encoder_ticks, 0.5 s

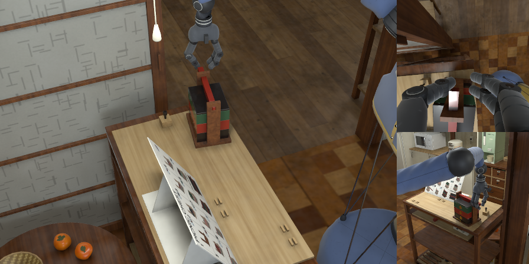R joints 125 49 -127 104 -76 19 -46, 749 -398 208, 0 0 -100, -100 -9 0, 28, tips 0 -26 177, 15 25 178, -15 24 178. Torso joints 641. Base. Camera 951 1257 1478, -8 -71 -70, -99 12 -1
3474,2610,600,3232,1186,2263,1528,28,0,-26,177,15,25,178,-15,24,178,641,0,0,2048

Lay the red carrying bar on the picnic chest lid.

3477,2603,601,3255,1193,2263,1558,28,0,-26,177,15,24,178,-15,25,178,641,0,0,2048
